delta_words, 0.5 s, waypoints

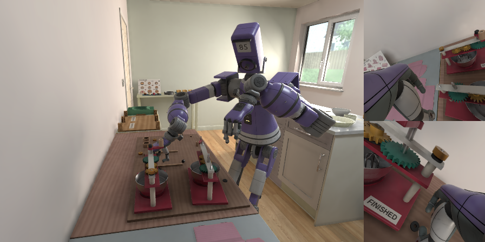R -119 493 927, 0 100 0, -99 0 -17, 20, tips 17 22 106, 17 70 107, 6 44 74, -10 40 66. L 190 269 707, 0 100 0, 75 0 66, 25, tips 15 -19 124, 15 -75 125, 6 -43 74, -10 -40 66. Base. Camera 542, 0 28 96, 100 0 0

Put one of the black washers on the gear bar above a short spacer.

R right 1 down 19 tipaway 0 close 1t500501500i499500501m500500500r500500500 L left 1 tipaway 0 open 1t500500500i500500500m500500500r500500500 B500500500
